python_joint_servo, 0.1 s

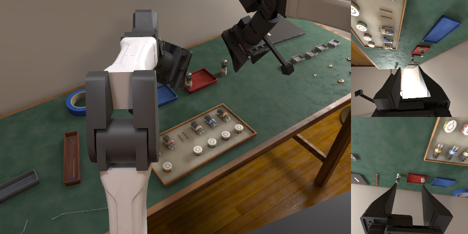R joints 14 39 59 51 93 0, 573 -186 157, 51 7 -86, -20 98 -4, 64. L joints 21 39 67 32 64 -26, 566 40 160, 40 -63 -66, 84 54 0, 45. Camera -59 261 686, 67 -24 -70, -36 -93 -3
right.servo_j([0.236, 0.688, 1.022, 0.897, 1.623, 0.007])
right.gripper.move(0.064)
left.servo_j([0.372, 0.673, 1.163, 0.566, 1.110, -0.449])
left.gripper.move(0.045)

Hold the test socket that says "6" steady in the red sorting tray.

finish()
